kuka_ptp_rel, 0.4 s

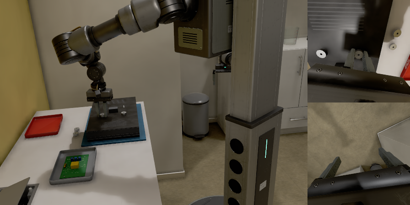R joints 11 10 27 86 20 -101 0, 425 -503 24, 0 0 -100, 74 68 0, 110. L joints 63 45 -89 93 -72 -20 89, 470 336 76, 0 0 -100, 72 69 0, 23. Torso joints 831. Base. Camera -717 955 645, 73 -57 -37, -63 -77 -6

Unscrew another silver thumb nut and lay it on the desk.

R: PTP_REL {A1 -0.01, A2 0.03, A3 -0.07, A4 0.09, A5 0.02, A6 -0.10, A7 0.05}
L: PTP_REL {A1 -1.10, A2 0.00, A3 2.07, A4 -0.22, A5 -1.16, A6 -0.51, A7 41.11}
L: GRIP(20.0)
